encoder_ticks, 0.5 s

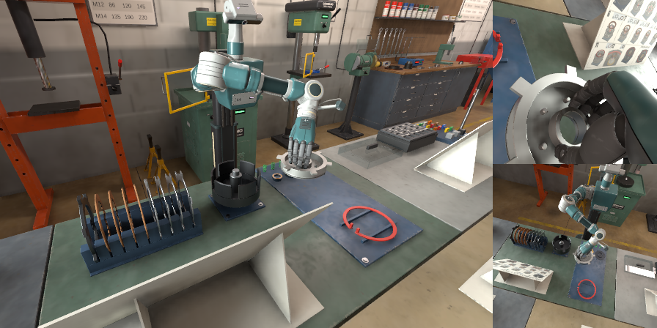R joints 105 18 -109 89 -109 93 -63, 609 -35 145, 1 0 -100, 69 -72 0, 46, tips 16 17 124, 21 77 126, 3 78 126, -12 69 120, -28 84 110. Torso joints 696. Base. Camera 1120 -559 524, -75 44 -49, 50 87 2
3248,2248,811,3061,809,3101,1330,46,16,17,124,21,77,126,3,78,126,-12,69,120,-28,84,110,696,0,0,2048

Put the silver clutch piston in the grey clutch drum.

3312,2449,801,3236,821,3152,1347,31,20,62,107,20,49,118,5,61,121,-12,67,120,-28,84,110,696,0,0,2048
